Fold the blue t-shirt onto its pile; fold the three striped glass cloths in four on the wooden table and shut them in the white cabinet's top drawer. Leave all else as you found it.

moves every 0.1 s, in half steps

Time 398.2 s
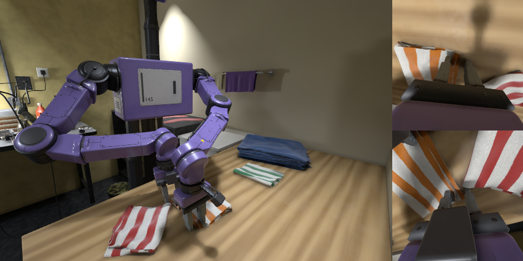C516 R480604385512599497407510465034e391545369 L500604359507599510419512442034e521527431

R498508503
hold
hold
R499504502500500500497 L501504506501500498497
hold
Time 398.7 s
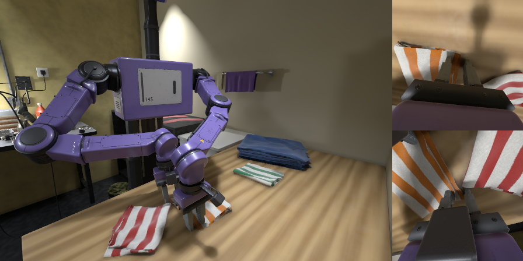C516 R480604385512599497407510465031e391545369 L500604359508599510419512442031e521527431

R499504502500500500497 L501504506501500498497
R500504500500500500497
R500504500500500500497 L501504506500500500497
R500504500500500500497
R500504500500500500497 L501504506500500500497
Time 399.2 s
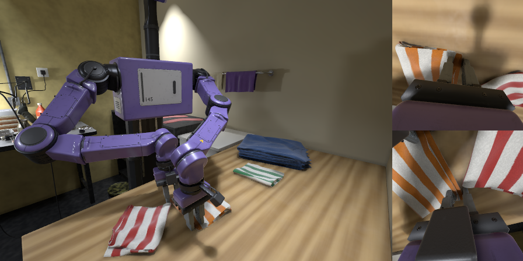C516 R480605385512599497407510465024e391545369 L500604359508599510419512442022e521527431

R500504500500500500497
R497504500500500500497 L499504504500500500497
R497504500498500499497
R497504500498500499497 L499504504500500500497
R499504502500500500497
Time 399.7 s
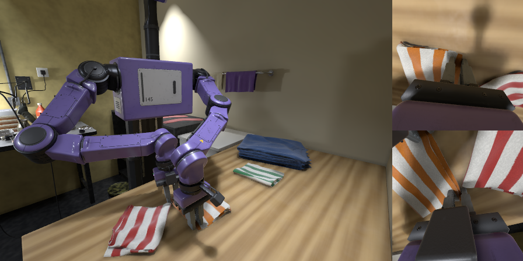C516 R480605385513599497407511465018e390545369 L500604359508599510419512442017e521527431

R500504500500500500497 L499504504500500500497
R500504500499500502497
R500504500499500502497 L499504504500500500497
R497504500499500502497
R497504500500500500497 L499504504502500501497
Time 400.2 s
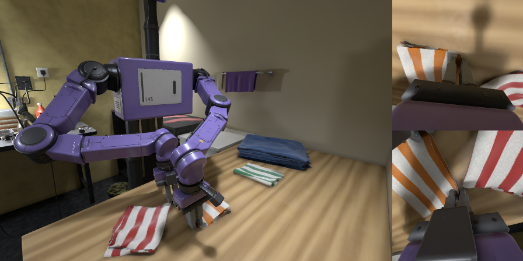C516 R480605385512599497407510465013e391545369 L500604359509599510419513442013e521527431

R497504500500500500497
R499504502500500500497 L501504506500500500497
hold
R499504502500500500497
L502504504
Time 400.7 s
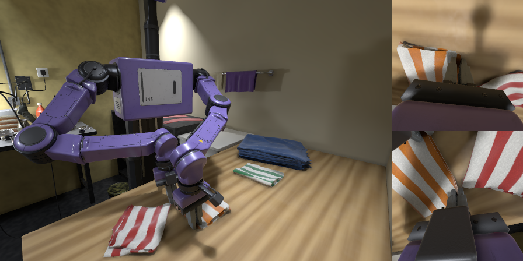C516 R480605385513599497407511465006e390545369 L500604359509599510419513443011e521527431

R499504502
hold
R499504502502500501497
hold
L502504504500500500497
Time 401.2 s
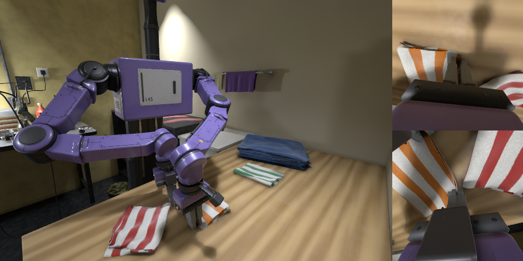C516 R480604385513599497407511465003e390544369 L500604359509599510419513442011e520527431

R499506502499500502500 L502504504500500500507
L502504504500498500507
R499506502499500502507
hold
hold
hold
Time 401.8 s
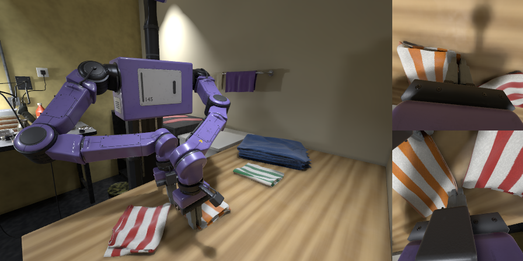C516 R480604385512599497407511465003e391545369 L500604358508599510420513442008e520527431

R498502503500500500504 L503500507500500500532
L504496508
R499498502 L507488507
R499496502 L504482505
R499492502 L501482506
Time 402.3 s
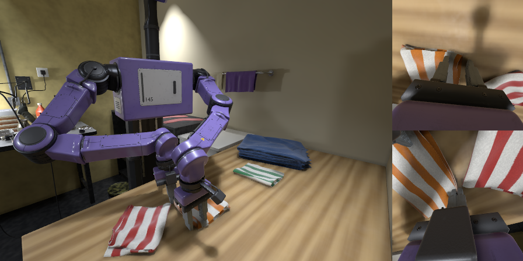C516 R480604385512599497407511465003e391544369 L501602359508599510420513442040e522526431

R500490503 L499484504
L499490504
hold
hold
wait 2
R498498503
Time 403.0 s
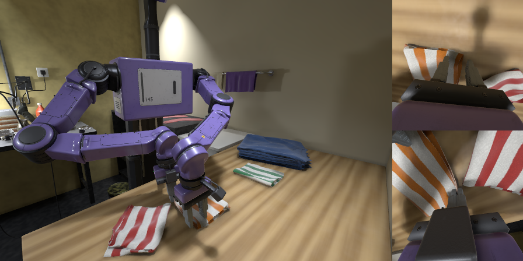C516 R480603385512599497407511465002e391544368 L501601359508599510420513442040e523525431

R499494504
R502490504e509504501
R504488505
R504486505
R504484505
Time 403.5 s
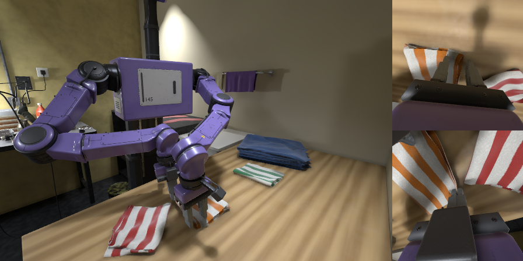C516 R481600386513599497407511465002e391544368 L501601359508599510420513442040e523525431

R502486504
R502490504
hold
hold
hold
R499498502500498500500 L497500508
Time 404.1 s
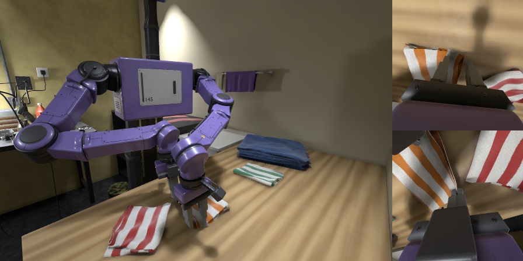C516 R482598386512599497407511465002e392543368 L501601359508599510420513442040e523525431

R500494503498494499500 L493500510502500497500
R500490503498488499500 L488500514505500493500
R501486506496484499500 L484502516507500490500
R501486506497484500500 L487508515507500490500
R503488507498486499500 L490514515507500490500
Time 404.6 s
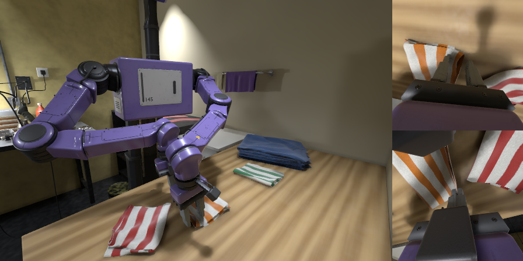C516 R482596386513599496410510457002e393542367 L498601361513598513420518442040e520525430

R502492504500488500500 L495516511506500492500
R503496502 L496512509
L500508507
R500500503500498500500
Re505506503
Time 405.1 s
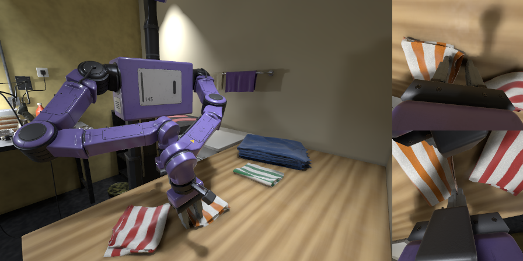C516 R482595387513599497413510453002e393542366 L498603361516597516421522443040e516525430

hold
hold
hold
L501504508501500498493
hold
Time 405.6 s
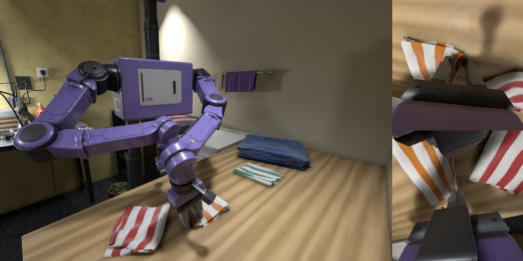C516 R483595387513599497413510452002e393542367 L498603361516597516421522443040e517526430

L503502510501500498493
L503500510
L504498508500500500493
L504498508
L503498507500500500493
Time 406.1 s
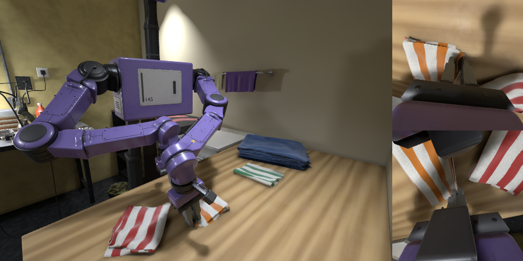C516 R483595387513599497413510452002e393542367 L499604362517597516421523443019e518526430

hold
L499498504500500500496
hold
L499500504500500500497
hold
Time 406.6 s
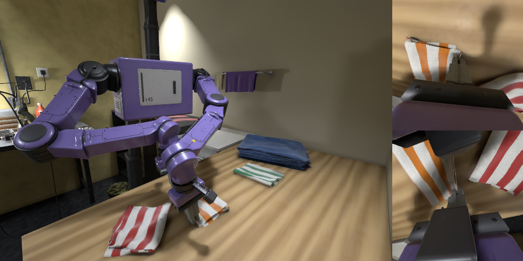C516 R483595387513599497413510452002e393542367 L499603362517597516421523443004e518525430

hold
hold
R499500502 L501492506
R500498503500498500500 L503478507499500502504e510500503
R504492505500496497500 L507460510498500503500
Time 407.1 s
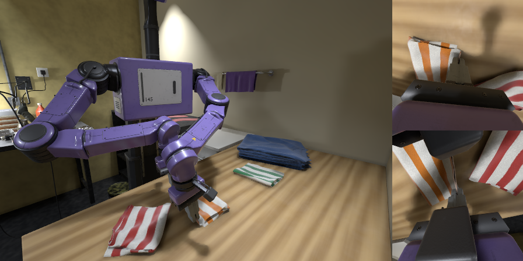C516 R483594387513599497413511452002e393542367 L499601362516597516421523443003e519525430

R509486509502494494500 L512450514498500506504
R512480514503494490500 L518442516498500506500
R517474517504494488500 L523442519499500509500
R520468519500492493500 L527442521497500510500e558484519
R525462523497492500500 L530446524496500509500e558488522
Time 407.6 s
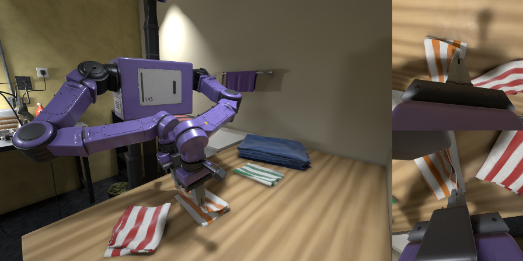C516 R486589389519598500416516448002e394542366 L503589365511598514420517443003e532521433

R530458526495492507500 L533450526496500509500
R534456532494492508500e575494492 L537456527494500508500
R537456531494492508500e578490494 L539458528496500509500
R537458534494492508500e580488498 L540462531495498507500
R542464535494494508500e582484499 L543468533497500508500
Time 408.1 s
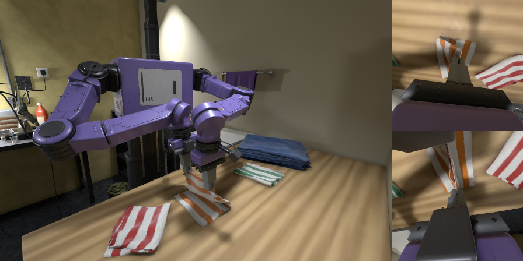C516 R493580395514599497419509443002e408540364 L511580371505599510419510442003e545518440

R545472537495496507500e584482503 L546472535495500507500
R547478538495498507500e584480506 L548476536494500508500
R549480538495500507500e581482511 L549480538495500507500
R543482536495500507500e576482515 L545484537497500508500
R536486528e558488515 L535488530
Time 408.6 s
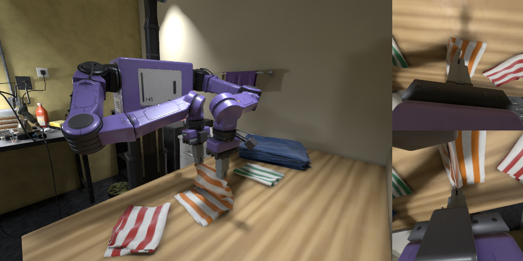C516 R503575402509599494419504442002e425535366 L521575377500600506419504442003e557517450

R509502511502500497500e507508507 L509502511502500497500
R483516490508500489500e453530501 L484516491509500487500
R461530475512500484500e415542498 L461528475513500482500
R452536468512500484500e404542500 L453534469512500484500
R455540470510500485500 L454538472509500484500
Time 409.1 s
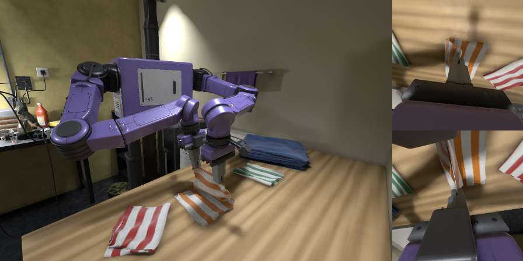C516 R499579399517599499419513442002e417540366 L517579375508599513419514442003e552516445

R461540475509500487500 L460542477506500487500
R471538482505500489500 L470536484505500489500
R476530485504500491500 L478530487503500492500
R483520493 L484518491
L491508499501500498500
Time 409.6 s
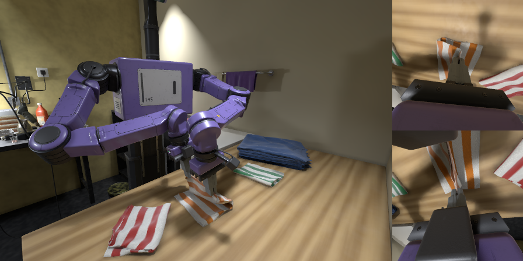C516 R494586396523597503421521443002e403544367 L512586371514598516421521443003e542518438

R497504500500500500500 L498502503
hold
hold
R499500502
L497502500
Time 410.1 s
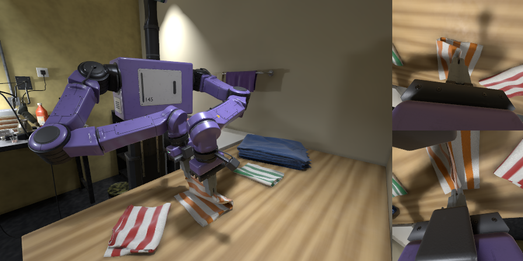C516 R494586396523597503421521443002e402544367 L512586371514598517421521443003e541518437

R496506499 L496506499
R493512500501500498500e490508507 L494512498501500498500
R486522495e479510509 L489520495
R483528493502500497500e473510510 L486526492501500496500e463520486
R480534490502500497500e470508508 L483532490501500496500e457524484
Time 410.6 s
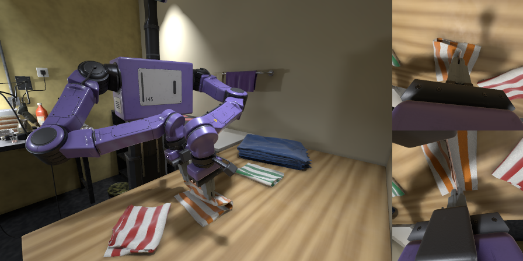C516 R493588395524597504421522443002e399545368 L511588370515597518421522443003e538520436

R480536490503500495500e470506508 L483534490501500496500
R481534492e470506508 L484534491502500497500
R481536492502500497500e473506507 L483534493502500497500
R483536493502500497500e477506508 L485534494
R483538493e480506508 L486534495500500497500
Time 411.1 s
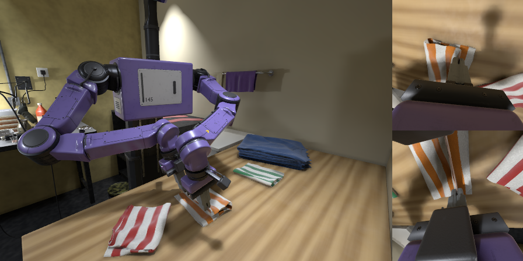C516 R489596392526596506421525444002e392546370 L507596367517597520421525444003e530524433

R488532496 L490532497
R491526499 L494524498
L496514502
R497508500
L499502504
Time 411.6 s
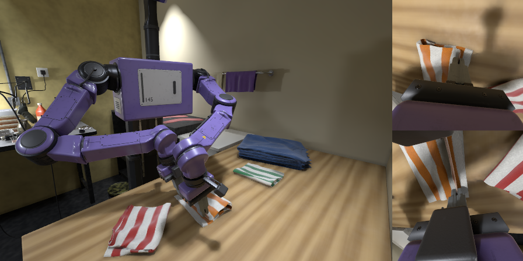C516 R487600391527596506421526444002e389547371 L506600366518597519422526444003e527526432

hold
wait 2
R496502499 L494502501
R492504497 L491504499
hold
R493504500
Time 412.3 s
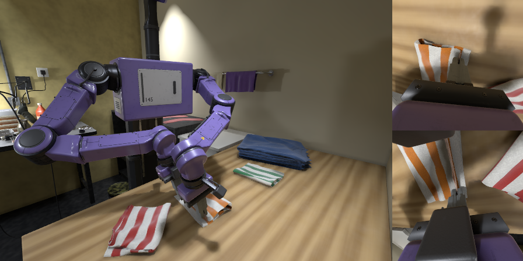C516 R486601391527596506422526444002e389546371 L505601366518596519422526444003e525526432

hold
hold
hold
hold
R499502502500500500517 L499498502501500498517
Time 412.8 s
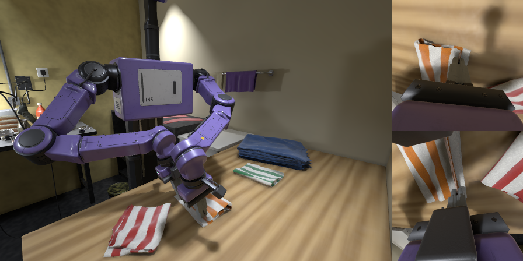C516 R486601391527596506421526444002e388546371 L505601366518597519422526444003e525526432

hold
hold
L499500504
R499500502 L497500505499500502500
R494502498499500502500 L493502500497500505500
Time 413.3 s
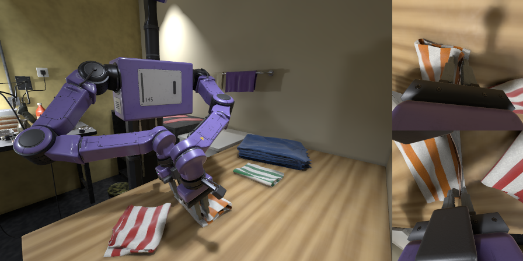C516 R486601391527596506421526444019e388546371 L505601365518596520422526444020e524526432

R487504491497500505500 L486502495494500508500
R477506484494500508500 L478502489492500511500
R469504478493500510500e493492495 L472502485491500513500
R466500476490496510500e492490494 L473500486488500514500
R466494476490492510500e493488493 L479496492488500514500
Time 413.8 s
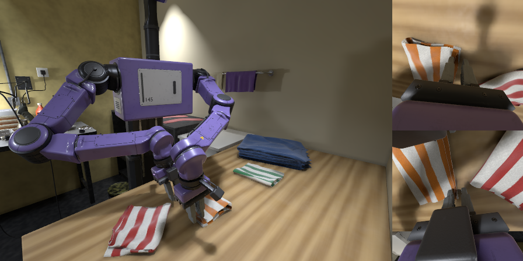C516 R481601387521598502421519442019e386545370 L500601362510599514420516442020e524526432

R471484479490486510500 L486484500489500512500
R478474482493484510500 L494476505490500510500
R485466487493484510500 L497468508493500507500
R489464492494486508500 L500466510494500505500e528496513
R492462494495488507500 L500464510494500505500
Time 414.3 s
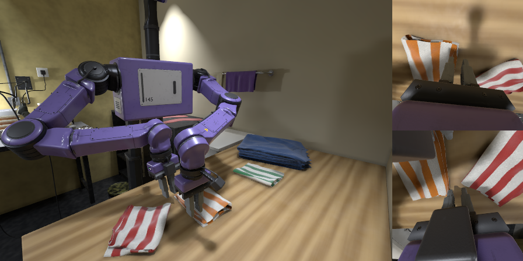C516 R477595383515599499427510433019e386541367 L499596363504600507419507442020e532525434

R494462498497488505500 L501464508
R497466500497492505500e514492490 L501470508497500505500
R497474500498494503500 L503476507
R499484502 L501486506
R500494500497498500500
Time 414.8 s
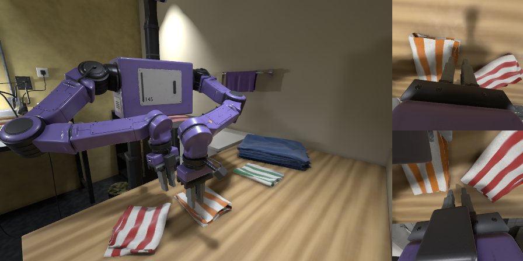C516 R477589383513599498430507429019e387538365 L500590364501600505419504442020e537523436

hold
R499502502 L498500503
R499500502500500500500
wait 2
R497494500500492503512 L510492514497494500512
R494486498499484504500 L523480526497488500500
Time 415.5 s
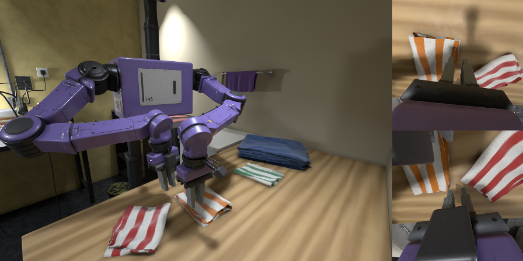C516 R477589382512599498431507428030e388538365 L500590364501600505419504441021e537523436

R492472494500472507500 L542464545496478499500e560488533
R493464493499462512500 L554454555496470499500e572482547
R491460491501456513500 L561448563496466499500e577480555
R491460491500454514500 L561450563497464500500e571474555
R491464491499456512500 L559456562497462500500e566474559
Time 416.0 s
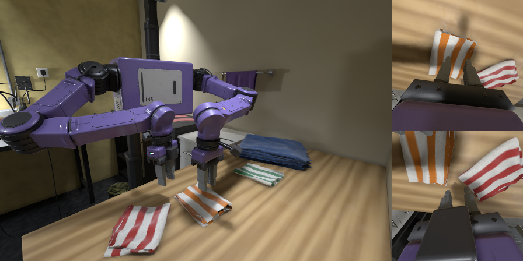C516 R475581381505600500451503413031e390533362 L510581374501600501433501426032e553518447

R491468491499456512500 L556462559497460500500e557476558
R493472493500458507500 L554466558498458499500e551474556
R493474493499460504500 L553470557500456500500e543476553
R493474493499462502500 L550472558503454500500e539476552
R494474491497464500500 L548474556502452501500e534478552
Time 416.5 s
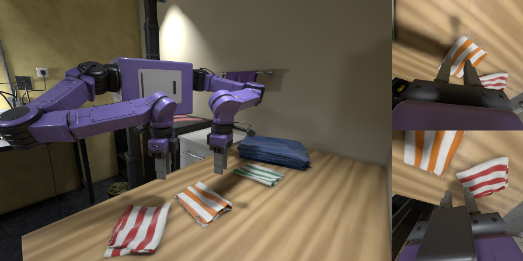C516 R474575378500600500480500402031e392530360 L522573386500600499458499409032e564513460

R493476493500464500500 L545474557503452500500e532478552
R495478494500464500500 L545476557500452500500
R495478494500464500500 L543476557501452498500
R495478494500462500500e506498499 L541478556500452500500
R496480492500462500500e506500499 L538480557503452500500
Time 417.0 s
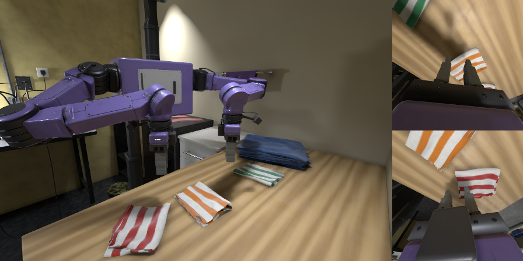C516 R473570376500600500507500400031e391528359 L531568397500600499492499400032e571507473

R495482494500462500500e509502501 L537480556502452501500
R497484493499464502500e508500499 L534482556502452501500
R496484495499464502500e508500499 L533484553500452500500
R498486496498464499500 L531488554501452498500
R498488496500464500500 L529490553503452500500
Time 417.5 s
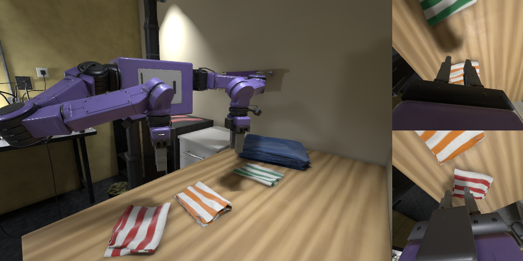C516 R473566375500600500534500406031e391528359 L539564409500600499527499404032e575503486

R497490493500462500500 L526490553502452501500
R497492493500464500500 L524492549502454501500e504494547
R498494496500468500500 L519496543500460500500e501502537
R500498500500476500500 L513500534501470498500
R500500500 L508502520501482498500
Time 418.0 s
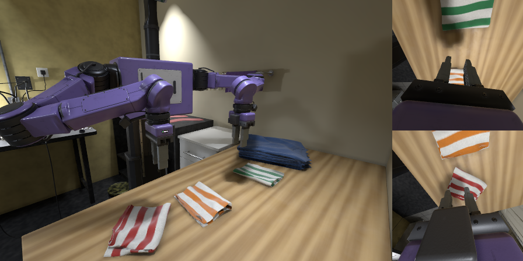C516 R472564374500600500555500416031e391527359 L544562417500600500554500416032e576501497

R500502500498494499500
hold
L499500502
R498500503
R498500503
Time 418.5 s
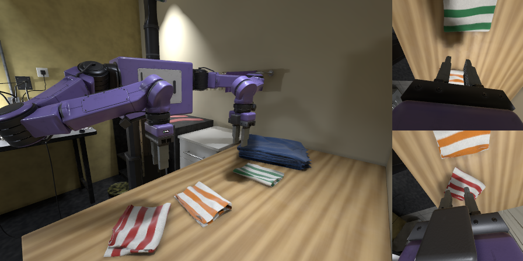C516 R473564373500600500558500419031e391528359 L544562419500600500558500419032e576501498

B500500503
B500500508
B500500515
B500500522
L499502504 B500500529
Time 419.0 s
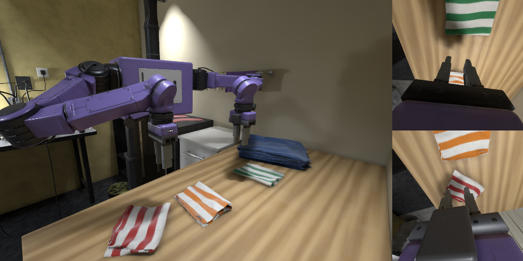C516 R476564374500600500561500421031e395528357 L546562422500600500561500421032e575501502

B500500535
R500500503 B500500541
B500500547
B500500553
B500500558
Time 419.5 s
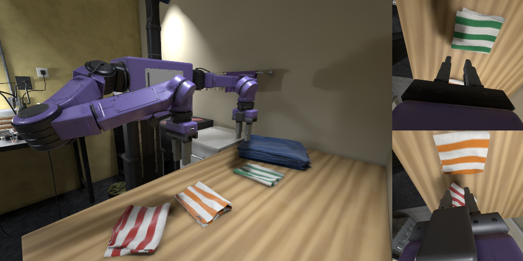C516 R490564380500600500572500430031e413528351 L553563438500600500572500431032e569501522

L499500504 B500500563
B500500568
R500502503 L498500504 B500500573
B500500577
B500500580
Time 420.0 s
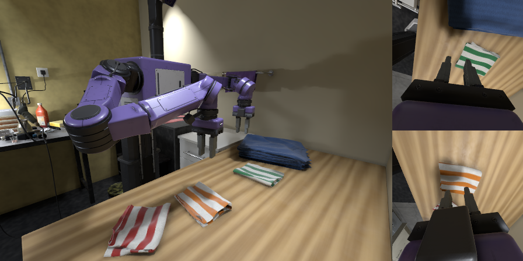C516 R512564394500600500586500449031e443528348 L558562466500600500586500450032e554501550

B500500583
L499502503 B499500585
B500500588
R494500502500498500500 B500500591
Re506510506 B500500592
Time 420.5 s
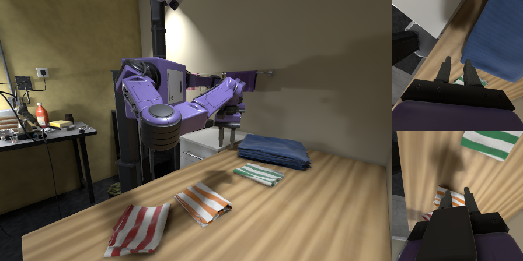C516 R532564418500600500597500477031e480528354 L556562500500600500597500477032e527501580

L498502500500498500500 B500500594
B501500594
R498500500 L496500500 B500500595
B499500595
B500500593
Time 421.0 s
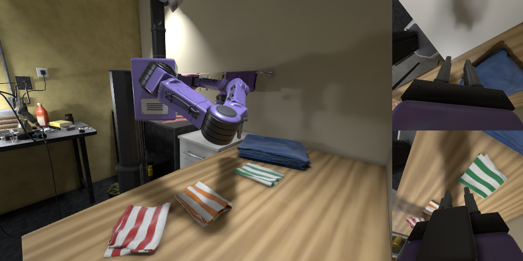C516 R544564444500600501600500507031e518529374 L543562529500600501600500507032e487502602

B501500592
B501500590
B500500587
B500500584
R499500496 B500500581
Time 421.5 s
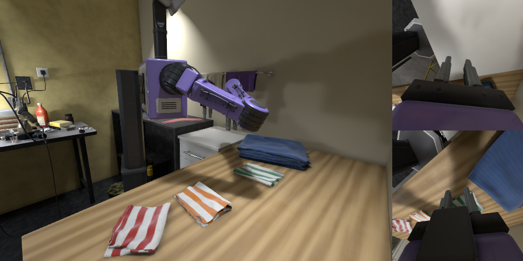C516 R548564482500600500592500540031e546528402 L519562562500600500592500540032e445502610

B500501577
B500501573
L497502505 B500501569
B500501565
B500501559
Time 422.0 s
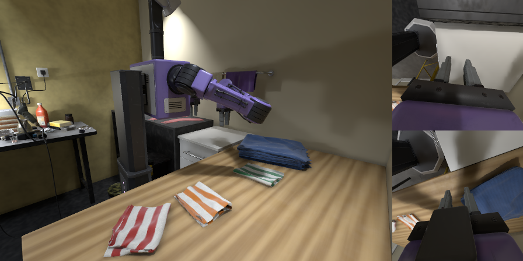C516 R542563507501600500579499561031e560529431 L494562577500600501579500561032e413502607

B500501553
R497500500 B500501548
R493498499 B500501543
R494500500500502500500 B500501537
R499502501 B500501530
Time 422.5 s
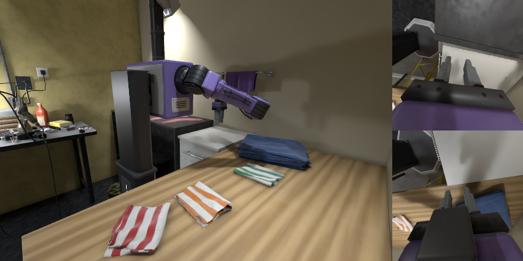C516 R536564523500600500568500573031e566528451 L477562585500600500568500573032e392502600

L504504502500502500500 B500501523
B500501516
R497500500 B499501510
R497500500 B497501504
B489501501
